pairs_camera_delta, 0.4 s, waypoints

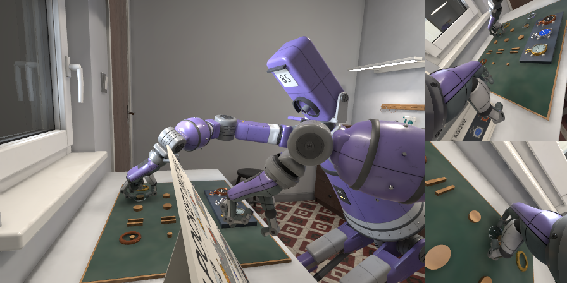R -241 189 814, -7 94 32, -95 3 -30, 20, tips 16 22 106, 17 71 108, 6 45 63, -10 43 56. L 71 182 497, -3 99 15, 89 9 -46, 34, tips 15 -13 110, 15 -80 111, 6 -43 74, -10 -41 66. Base. Camera 1114, 3 -99 -15

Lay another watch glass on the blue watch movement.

R: position x=+0 y=-11 z=-1 rotation rx=-9.6 ry=+0.2 rz=-2.8 grip=-15 thumb thumb_x=+0 thumb_y=+6 thumb_z=-2 index index_x=+1 index_y=-6 index_z=-2 middle middle_x=+0 middle_y=+0 middle_z=+0 ring ring_x=+0 ring_y=-1 ring_z=+1 | L: position x=+0 y=+0 z=+0 thumb thumb_x=+0 thumb_y=+0 thumb_z=+0 index index_x=+0 index_y=+0 index_z=+0 middle middle_x=+0 middle_y=+0 middle_z=+0 ring ring_x=+0 ring_y=+0 ring_z=+0 | base forward=+0 left=+0 turn_left=+0.0
